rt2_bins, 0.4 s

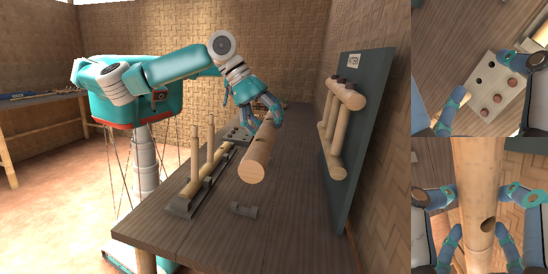R 726 -233 291, 57 13 -81, 71 -58 41, 53, tips 0 -35 122, 32 0 123, 0 32 123, -35 0 122. L 427 250 251, 53 -2 -85, -3 -100 0, 52, tips 0 33 123, 96 0 109, 0 -33 123, -94 0 111. Base. Camera 878 -755 449, -51 79 -34, 84 55 2

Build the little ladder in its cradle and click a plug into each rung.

0 128 128 128 128 128 128 177 128 128 128 128 128 128 128 128 128 128 128 128 124 203 127 128 131 170 151 128 128 128 128 128 128 128 128 128 128 128 128 128 128 128
